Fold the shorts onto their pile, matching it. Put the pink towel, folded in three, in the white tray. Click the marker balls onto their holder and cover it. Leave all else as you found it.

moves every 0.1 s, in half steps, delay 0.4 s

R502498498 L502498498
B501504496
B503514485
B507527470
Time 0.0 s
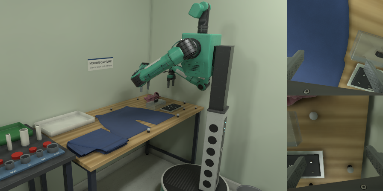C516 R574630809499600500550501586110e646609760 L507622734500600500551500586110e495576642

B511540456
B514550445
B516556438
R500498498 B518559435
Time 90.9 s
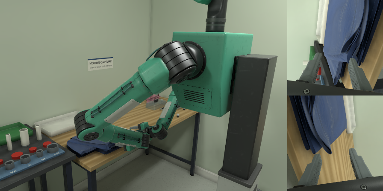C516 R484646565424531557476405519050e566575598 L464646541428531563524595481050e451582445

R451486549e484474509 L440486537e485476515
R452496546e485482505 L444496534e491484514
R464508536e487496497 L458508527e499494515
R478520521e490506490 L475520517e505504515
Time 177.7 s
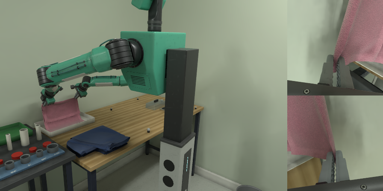C516 R364625678444571543444429543004e489578652 L324626629447571546557571457008e384551521

R496478503507496496500 L502494502507498496500
R498482502505496497500 L504494499505498497500
R498486502504498499500 L504494499504498497500
R500492500502500500500
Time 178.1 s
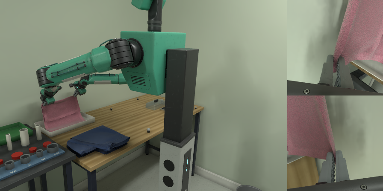C516 R362620679446571546440430538004e487575653 L324625629448570548560570462008e384552520

hold
hold
hold
hold
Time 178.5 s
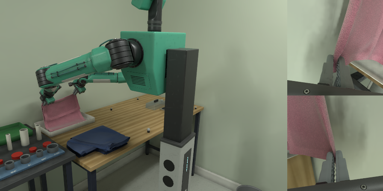C516 R361617680446570547438430535004e485573653 L324625629449570550562570466008e384552519

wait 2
R505488497 L505488497
R511478494 L509476494498500500500
R514468491498500500500 L513464491
R518462488 L516456489498502500500e487472488
R522456485498500500500 L520450486496502501500
R523454483496502501500 L519446484496502501500
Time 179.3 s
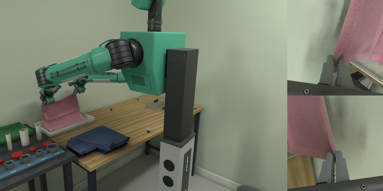C516 R361616679447570547438430535004e485573653 L324624629449570550562570465008e384552519

R523454483496502501500 L523450485496502501500
R523456481496502501500 L521450483496502501500
R525458481 L523450483496502501500
R527458480498500500500 L523450483496502501500
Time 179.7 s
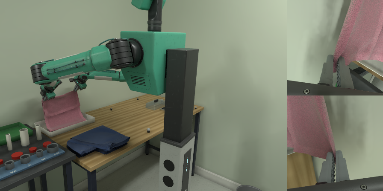C516 R365608677447571546438430536004e488573656 L327614626449571549561570463008e381546514

R527458480496500501500 L525452483496500501500
R527458480496502501500e507490513 L525452481496500501500
R527460480496502501500 L525452481496502499500
R528458478 L527450480496502499500
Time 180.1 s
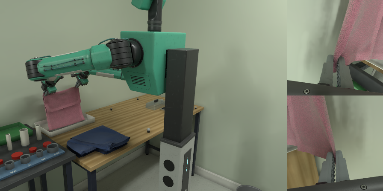C516 R369599673447572545439431539004e491573659 L331604623449572547560569460008e379540508

R530456478496500499500 L529448480496502499500e494470483
R530454478496502499500 L528446478496502501500e494466483
R532454475496502499500 L530446478496500501500
R531456473496502499500 L532448477496500499500
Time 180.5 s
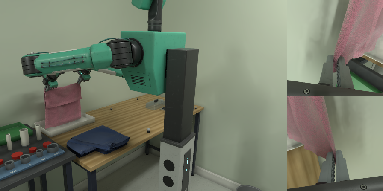C516 R375591669447573543440432542004e494572662 L336594619449573546560568458008e377535503

R533460473 L534454477496502499500
R535468472496500499500 L534460475496502499500
R537476472 L535472472496500499500
R537484472496502499500 L537480472496500499500
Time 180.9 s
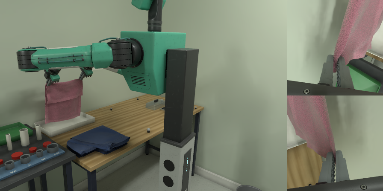C516 R381582664448575541440433544004e496571665 L342583614450574544560567455008e376528498

R540492467 L543492469
R546498464 L546496464
R551500459 L551500459e502494469
R554500456 L553500459
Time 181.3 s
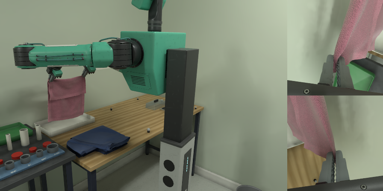C516 R387576658448576540440435546004e498571666 L348576609450576542560565453008e376524493

R551502461 L551502461
R544504467 L546504466498500500500
R534508475 L534508477
R523514483 L521514483
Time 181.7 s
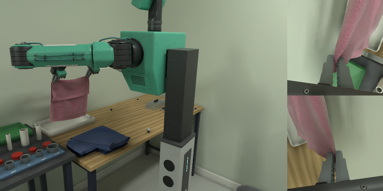C516 R398575650449576539440435547004e501574666 L358575601451576542560565453008e376523486

R514526491 L514526491
R509536494 L509536494
R505536497 L508536498
R504526499 L506526499
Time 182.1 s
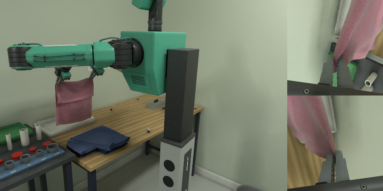C516 R406577643449576539440435547004e505578666 L367577594451576541560564452008e377523480

R504514499 L504512499
hold
hold
hold
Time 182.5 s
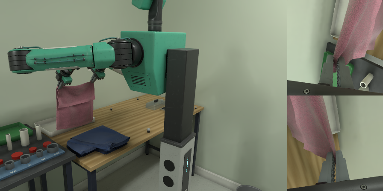C516 R407584642449576539440436547004e508581665 L368584593451577541560564452008e377527480

hold
hold
L502496502
R502496500
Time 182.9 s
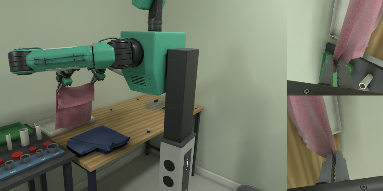C516 R407585642449576539440436547004e509582664 L368585593451577541560564452008e377528480

hold
R502498502 L502498500
hold
hold
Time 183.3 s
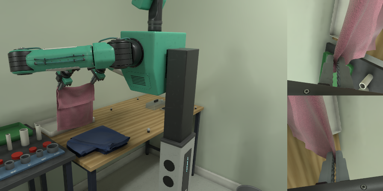C516 R407585642449576539440436547004e509582664 L368585593451577541560564452008e377528480

hold
hold
hold
hold
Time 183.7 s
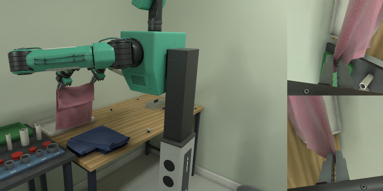C516 R407585642449576539440436547004e509582665 L368585593451577541560564452008e377528480

hold
hold
hold
hold
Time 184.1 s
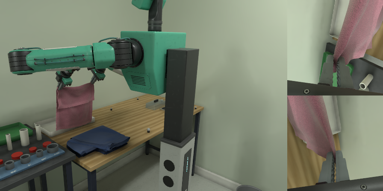C516 R407585642449576539440436547004e509582665 L368585593451577541560564452008e377528480

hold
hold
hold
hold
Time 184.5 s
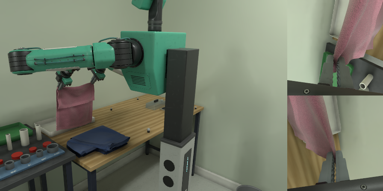C516 R407585642449576539440436547004e509582665 L368585593451577541560564452008e377528480

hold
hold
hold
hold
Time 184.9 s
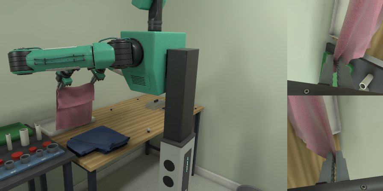C516 R407585642449576539440436547004e509582665 L368585593451577541560564452008e377528480

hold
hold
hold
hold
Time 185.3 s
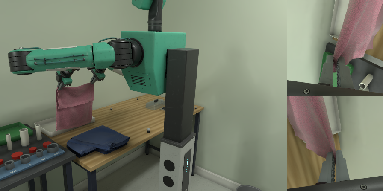C516 R407585642449576539440436547004e509582665 L368585593451577541560564452008e377528480

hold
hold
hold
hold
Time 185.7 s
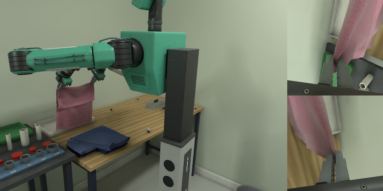C516 R407585642449576539440436547004e509582665 L368585593451577541560564452008e377528480

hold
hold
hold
R496500503 L497504505502500500500
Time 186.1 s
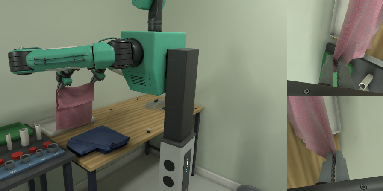C516 R407585642449576539440436547004e509582665 L368585593451577541560564452008e377528480

R491504508 L491510508
R485508515502500498500 L484518513504500497500
R480512520504500497500 L479522518505500497500
R476514523504500497500 L474524522505500497500
R475516526504500497500 L472522524504502497500e498508521
R473516526 L471520526504502499500e497504527
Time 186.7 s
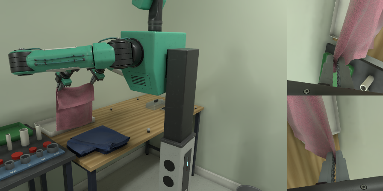C516 R405586644449576539440436547004e509582664 L366587595451577542560564453008e377529480

R469516527502500502500 L469518527502500502500e498508531
R469516529 L469518527
R469518529501500504500 L469518529503500504500
R469518529 L467518527
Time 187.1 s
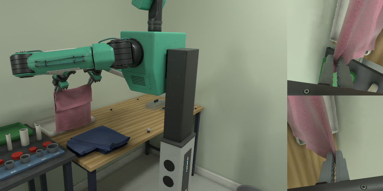C516 R399590649451577542438436545004e506580664 L360593600454576545562564454008e377531483

R469518529502500502500 L467518527
R469520527502500502500 L469516527502500502500
R469522527501500504500 L471518526503500504500
R471522526501500504500 L470520524
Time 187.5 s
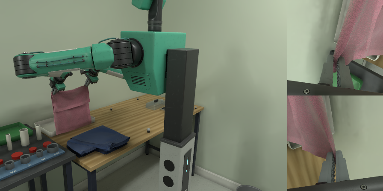C516 R392594655450576542439435545004e504579664 L352597606452575546561566455008e377533489

R473522526 L472522524501500504500
R472524524501500504500 L472522524
R472526524501500504500 L472524524501498504500
R474528524501500504500 L472524524
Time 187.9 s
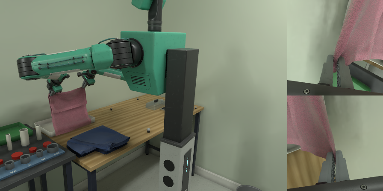C516 R385598660449575543440434544004e502579663 L346601611452574547560567456008e377536494

R474528524 L474524524501500504500e506512540
R474530524501500504500 L472524522
R474528524 L474524522
R474528524 L474526522500500502500
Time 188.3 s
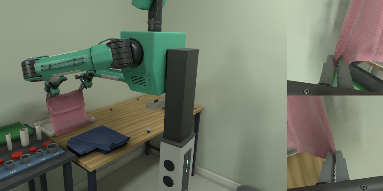C516 R378605666448573543441432544004e499579661 L338607617450573546559568457008e378539501

R476528523501500504500 L474526522501500504500
R476530521 L476526521
R476530521 L475526519
R479526518500500502500 L479524518500500502500
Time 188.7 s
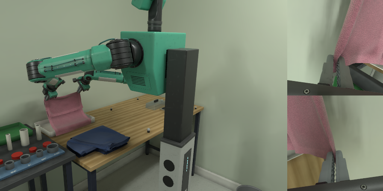C516 R371611671446572543442431544004e495578658 L332614622449572547558569456008e379542509

R483524516 L483520516501500504500
R488518513500500502500 L488514511
R493510507 L491508506
R498502502500500502500 L498504502
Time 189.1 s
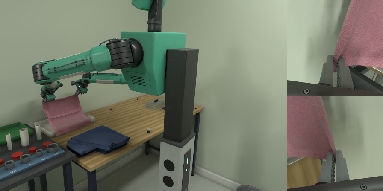C516 R365618676445572544443430544004e491577655 L326620627448571547557570457008e382546516

hold
hold
hold
hold
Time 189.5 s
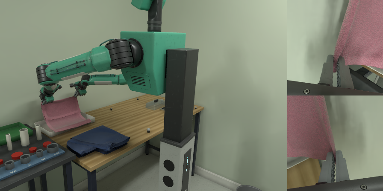C516 R362622679445571543444430544004e488576653 L323623629447571547556571457008e384549522

hold
hold
R502498500500500502500
hold
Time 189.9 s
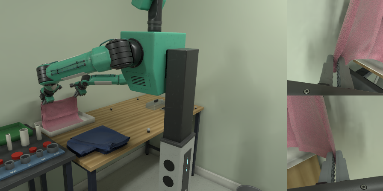C516 R362622679445571543444430543004e488576653 L323623629447571547556571457008e384549522

hold
R504496499
hold
hold
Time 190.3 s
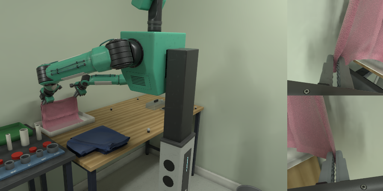C516 R362623679444571543444429543004e488576653 L323623629447571547556571457008e384549522

hold
hold
hold
hold
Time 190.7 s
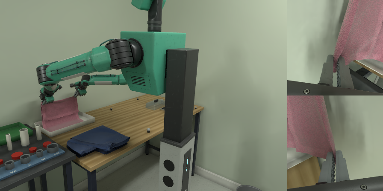C516 R362622679444571543444429543004e488577653 L323623629447571547556571457008e384549522

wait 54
R502496500 L504496499500498500500
R500494500502500500500 L504498499
R500492502504498499500 L504498499502498500500
R500490502504498499500 L505498497504496497500
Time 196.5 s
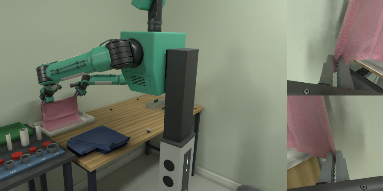C516 R362622679444571543444429543004e488577653 L323623629447571547556571457008e384549522

R501488504504498497500 L505498497504496497500
R500488502504496497500 L506498499504498497500
R500488502504496499500 L506500499504498497500
R500490502504498499500 L506498499504496497500
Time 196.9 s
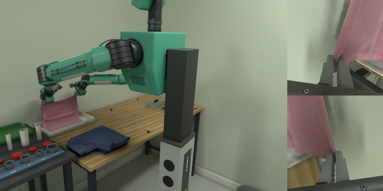C516 R362622679444571544443429542004e487576653 L323624629447570547557571458008e384549522

R500492502504498499500 L506498499
hold
R502496502
hold
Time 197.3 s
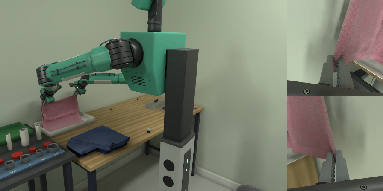C516 R361620680445570545441429539004e487575653 L324624629447571547560570461008e384550521

hold
hold
hold
hold
L505496497
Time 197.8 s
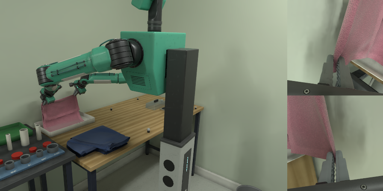C516 R361619680445570545441429538004e486574653 L324624629447571547560570462008e384550521

hold
R504496497
hold
hold
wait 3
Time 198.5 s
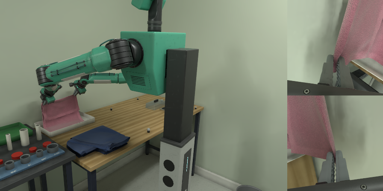C516 R361619680445570545441429538004e486574653 L324624629447571547560570462008e384550521

hold
R504498497 L502496500
R503500495498502502500 L500492498498502502500
R505504493496504503500 L498490498497502505500
R506506491495504503500 L495490497495504505500
R506510489495504505500 L497492496495506505500
R506512489495504505500 L497492496495504505500
R506512489493504506500 L497494496493504506500
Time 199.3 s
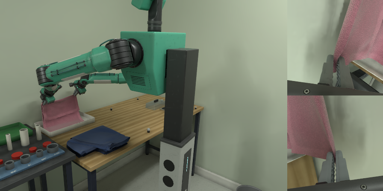C516 R361619680445570545441429538004e486575653 L324623629447571547560570462008e384550521

R506512491493506506500 L497496496493506506500
R507516493495506505500 L499498496495506505500
R504516491495504505500 L501498496496504503500
R505516493 L501504494e503498514
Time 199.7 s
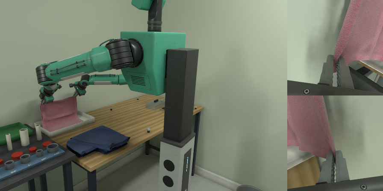C516 R362622678444571544444429543004e487577652 L322622629446570546556571457008e383549521

R505518493 L503510493498500500500
R505522493 L503518495
R505522493 L505524495
R503522495 L507526493
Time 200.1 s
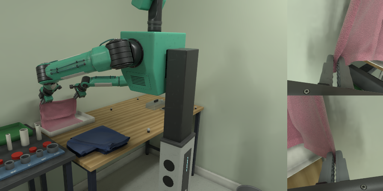C516 R362626676443571542448429548004e488579651 L321622628446570546552571452008e383548522

R504518497 L507524493
R504514497 L505518495
R504508499 L505512497500500502500
R504502499
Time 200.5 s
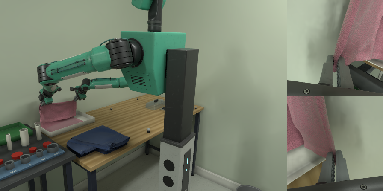C516 R363630675443571542448429549004e488580649 L321626628446571545552571451008e384549523

hold
hold
hold
hold
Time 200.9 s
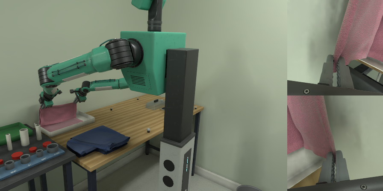C516 R363634674443571542448429549004e488581648 L322631627445571545551571451008e385552523

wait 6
R495492503502500500500 L498498498502498498500
R485488505504498497500 L492498500
R480486504504498497500 L487500498504496497500
R482490502504496497500 L489504496505496497500
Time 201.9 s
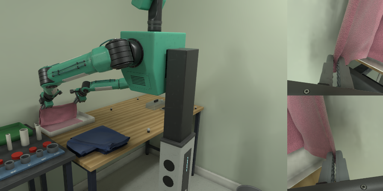C516 R363634674443571542448429549004e488581648 L322631627445570545551571451008e385552523

R489500496504498497500 L494512489504496497500
R498514488 L501518485502498498500
R509524484502500500500 L509524482
R515526485 L513526481
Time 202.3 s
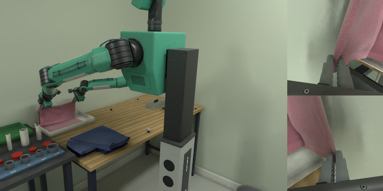C516 R359633675444571543446429546004e484578646 L319632627446571545554571454008e386552524

R519526484 L519526484
R522524485 L522522485
R523522483 L525522483
R525522483 L525522483
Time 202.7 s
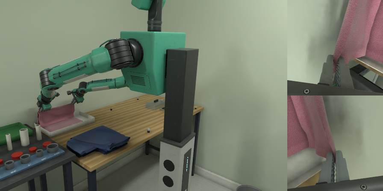C516 R359636673444571543445430545004e482578644 L319637624446571545555570455008e386555524

R525520483 L525520481
R527522480e515512501 L527520480
R525520481 L527522480
R525520483 L525520481
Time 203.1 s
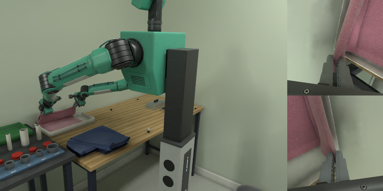C516 R363642670444571543445429545004e485582643 L323642621446571545555570455008e387558520

R525522483 L525522481e504512491
R523520481 L525520483e505512493
R525522481 L525522483e507516493
R523520483 L523522483e507518493
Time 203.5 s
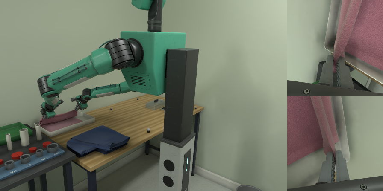C516 R367647666444571543445429545004e490586644 L328647617446571546555570456008e387561515

R523522485 L523522483e509518492
R523522485 L523522483e509518492
R523522483 L523524483e509518494
R523524483 L523522483e509518494
